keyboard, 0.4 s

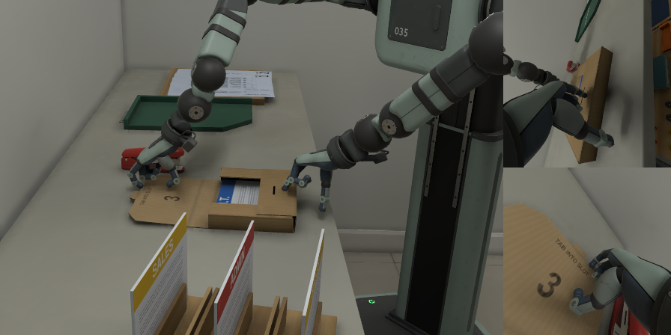R -188 568 1247, 8 100 1, -99 8 6, 31, tips 13 10 91, 13 72 93, 5 37 63, -8 34 55. L 116 541 1168, -29 95 -9, 75 17 -64, 57, tips 13 10 103, 13 -83 105, 5 -37 63, -8 -33 55. Base. Camera 579, 1 38 92, 100 -3 0

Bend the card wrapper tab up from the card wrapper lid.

R> d12 r39 s1 j2 x4 index 0 -3 -1 L> x15
